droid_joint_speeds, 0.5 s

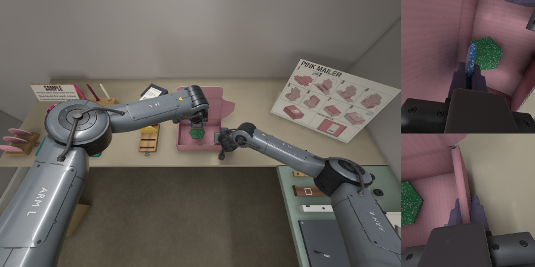R joints 60 28 -84 85 -46 -49 122, 603 -110 28, 57 1 -82, 1 -100 0, 13. L joints 92 4 -114 68 -60 -9 66, 629 16 113, 37 0 -93, -93 0 -37, 12. Torso joints 616. Base. Head 0 62. Camera 224 0 751, 47 0 -88, 0 -100 0

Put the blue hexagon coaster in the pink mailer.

[0.00, 0.00, 0.00, 0.00, 0.00, 0.00, 0.00, 0.93, -0.15, -0.08, -0.06, -0.24, 0.12, 0.00, -0.12, 0.58, 0.000, 0.000, 0.000, 0.000, 0.00, 0.00]
